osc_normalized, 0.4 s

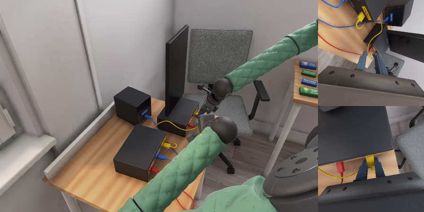R 689 -219 802, 38 20 -90, 44 -90 -1, 20. L 539 -37 925, 71 -24 -67, 59 -33 74, 24. Base. Camera 89 499 1596, 62 -47 -63, -61 -79 -1

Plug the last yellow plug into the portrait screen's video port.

[-0.021, -0.014, -0.001, -0.010, 0.012, -0.008, 0.44, 0.002, 0.001, -0.001, 0.000, 0.000, 0.000, 0.56, 0.002, 0.001, 0.003]
